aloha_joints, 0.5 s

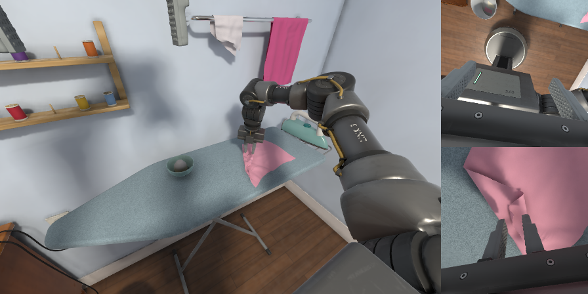R joints 109 41 -122 71 -75 15 -14, 607 -463 925, 6 -6 -100, -74 -67 0, 23. L joints 162 -4 -124 68 57 105 -69, 314 -40 1390, 0 0 -100, 0 -100 0, 110. Torso joints 679. Camera 127 -42 1392, 71 -39 -58, -48 -88 0
[2.834, -0.074, -2.170, 1.194, 0.995, 1.825, -1.204, 1.00, 1.901, 0.723, -2.129, 1.235, -1.313, 0.257, -0.248, 0.21, 0.679]

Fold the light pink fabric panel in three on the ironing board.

[2.834, -0.074, -2.170, 1.195, 0.995, 1.824, -1.204, 1.00, 1.843, 0.725, -2.120, 1.227, -1.269, 0.232, -0.228, 0.21, 0.679]
